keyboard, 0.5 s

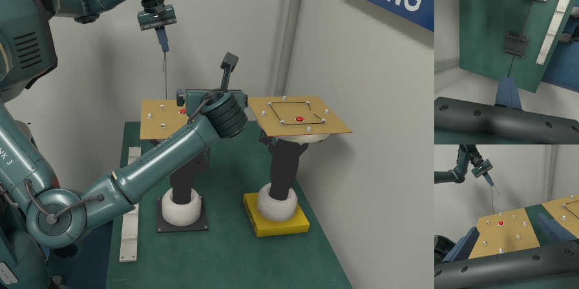R 6 352 754, -14 27 95, 99 1 14, 110. L -137 399 1188, 25 97 3, -96 26 -13, 0. Base. Camera 1505, 4 54 84, 100 -7 0

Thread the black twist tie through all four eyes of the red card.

L> d62 r39 s8
